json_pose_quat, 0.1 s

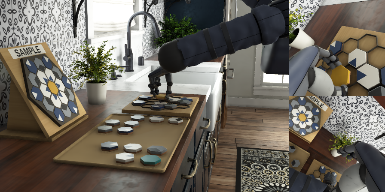R 440 34 1329, 0 0 -100, 100 0 0, 96, tips 15 -12 123, 21 106 124, 4 106 125, -13 107 122, -28 104 102. L 505 -105 967, 0 0 -100, -89 46 0, 41, tips 15 -18 124, 24 -74 125, 7 -75 125, -10 -42 56, -22 -42 51. Camera 148 1341 1283, 28 -94 -21, -96 -28 0
{"right": {"position": [0.440, 0.034, 1.329], "rotation": [0.001, -0.707, -0.707, 0.000], "gripper": 0.096, "thumb": [0.015, -0.012, 0.123], "index": [0.021, 0.106, 0.124], "middle": [0.004, 0.106, 0.125], "ring": [-0.013, 0.107, 0.122], "little": [-0.028, 0.104, 0.102]}, "left": {"position": [0.505, -0.105, 0.967], "rotation": [0.001, -0.520, 0.854, 0.002], "gripper": 0.041, "thumb": [0.015, -0.018, 0.124], "index": [0.024, -0.074, 0.125], "middle": [0.007, -0.075, 0.125], "ring": [-0.010, -0.042, 0.056], "little": [-0.022, -0.042, 0.051]}}

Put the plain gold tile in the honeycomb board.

{"right": {"position": [0.440, 0.035, 1.329]}, "left": {"position": [0.504, -0.113, 0.966], "rotation": [0.001, -0.520, 0.854, 0.001], "gripper": 0.027, "thumb": [0.016, -0.028, 0.122], "index": [0.024, -0.069, 0.125], "middle": [0.006, -0.069, 0.124], "little": [-0.022, -0.042, 0.050]}}
